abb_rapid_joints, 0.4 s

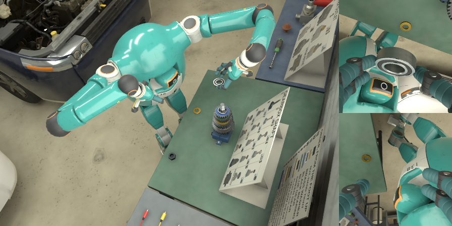R joints 111 84 -53 130 140 -85 -130, 277 -131 1075, -29 34 -89, -86 -50 8, 67, tips 0 -42 146, 12 42 147, -12 41 147. L joints 101 77 -60 108 -41 95 19, 363 162 1031, -49 -37 -79, 72 -68 -13, 50, tips 0 31 144, 12 -32 149, -12 -41 147. Torso joints 415. Base. Camera 984 -316 1907, -57 19 -80, 54 82 -19
T_ROB_R: MoveAbsJ [111.0,83.9,-52.9,130.5,140.1,-85.0,-130.3], vmax, fine, tool0;
T_ROB_R: g_MoveTo 66.7;
T_ROB_R: Set_thumb [0.0,-42.1,145.7];
T_ROB_R: Set_index [11.5,41.8,146.7];
T_ROB_R: Set_middle [-11.5,41.4,146.7];
T_ROB_L: MoveAbsJ [101.5,77.3,-60.5,107.9,-40.9,94.6,19.3], vmax, fine, tool0;
T_ROB_L: g_MoveTo 50.2;
T_ROB_L: Set_thumb [0.0,30.8,144.3];
T_ROB_L: Set_index [11.5,-31.6,148.9];
T_ROB_L: Set_middle [-11.5,-41.4,146.7];
Set_torso [414.5];
Set_base [0.0,0.0,0.0];

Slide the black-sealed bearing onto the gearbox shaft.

T_ROB_R: MoveAbsJ [111.0,84.0,-52.9,130.4,140.2,-85.0,-130.4], vmax, fine, tool0;
T_ROB_R: g_MoveTo 66.8;
T_ROB_R: Set_thumb [0.0,-42.4,145.7];
T_ROB_R: Set_index [11.5,41.5,145.9];
T_ROB_R: Set_middle [-11.5,42.0,146.5];
T_ROB_L: MoveAbsJ [110.1,63.2,-62.0,87.5,-42.9,100.8,21.8], vmax, fine, tool0;
T_ROB_L: g_MoveTo 35.6;
T_ROB_L: Set_thumb [0.0,22.4,142.2];
T_ROB_L: Set_index [11.5,-16.8,146.5];
T_ROB_L: Set_middle [-11.5,-41.8,146.7];
Set_base [-0.1,0.0,0.0];
